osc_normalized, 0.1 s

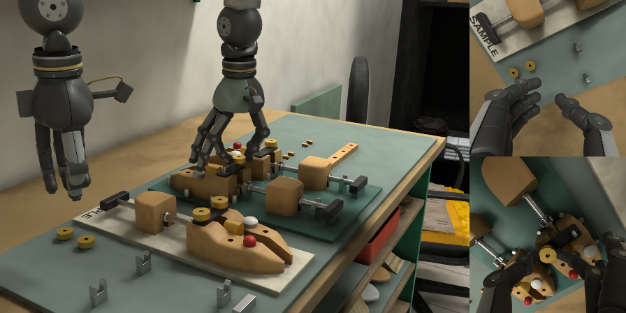R 540 13 989, 0 0 -100, 56 83 0, 20, tips 0 -20 145, 23 83 143, 0 18 146, -23 79 144. L 596 351 1038, 0 0 -100, -88 47 0, 20, tips 0 19 145, 23 -18 147, 0 -18 147, -23 -18 147. Base. Camera 52 790 1320, 51 -79 -34, -84 -54 1

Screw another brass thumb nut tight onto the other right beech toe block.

[0.004, 0.000, -0.004, -0.001, 0.002, -0.322, 0.92, 0.000, 0.000, 0.000, 0.000, 0.000, 0.000, 0.000, 0.000, 0.000, 0.000, 0.000, 0.000, 0.000, 0.000, 0.000, 0.000, 0.000, 0.000, 0.69, 0.000, 0.000, 0.000, 0.000, 0.000, 0.000, 0.000, 0.000, 0.000, 0.000, 0.000, 0.000, 0.000, 0.000, 0.000]
